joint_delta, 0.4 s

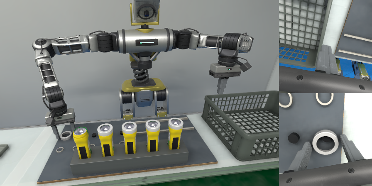R joints 87 82 -119 106 80 -60 16, 338 -421 30, 0 0 -100, 17 -99 0, 61. L joints 81 67 -73 118 -89 99 -130, 378 284 219, 0 0 -100, -1 -100 0, 0. Torso joints 462. Base. Camera 957 -138 520, -89 10 -44, 12 99 -2

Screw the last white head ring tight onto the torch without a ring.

R506505505506502488492488 B500500500
